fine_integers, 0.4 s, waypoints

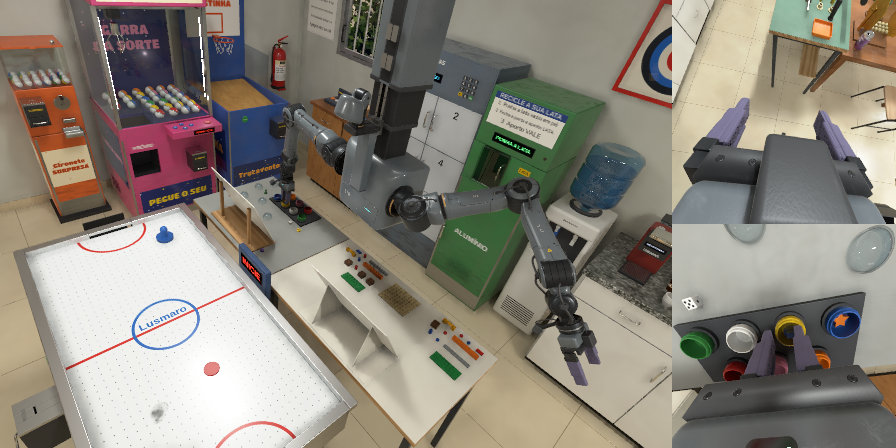R 13 -685 67, 0 0 -100, 12 -99 0, 28. L -50 892 453, -10 70 -71, 99 14 0, 94. Base. Camera 968 933 1322, -52 -61 -60, -82 56 13
1310,-68546,6707,-31348,-1833,3,2835,-4981,89221,45299,-16224,-18643,-6678,9400,0,0,0

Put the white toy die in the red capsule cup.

5728,-54807,6327,-31283,-3456,-8,3135,-4963,89226,45309,-16224,-18644,-6680,9400,2,4,-3
